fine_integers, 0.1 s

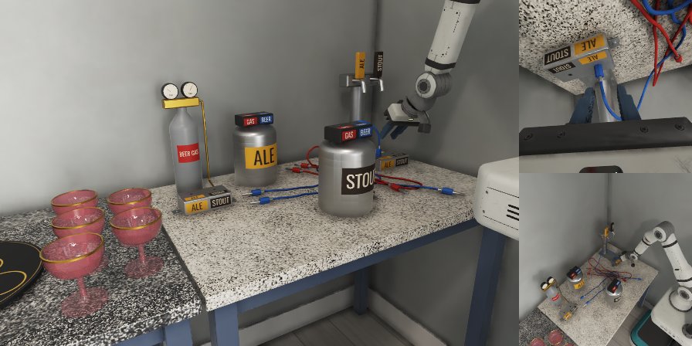R 655 -51 124, 68 2 -73, 10 99 12, 32. Camera -240 733 375, 89 -34 -31, -37 -93 -4
65496,-5077,12352,1781,23840,921,3233

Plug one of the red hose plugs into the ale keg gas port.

65848,-3521,13294,3886,23961,1288,3233
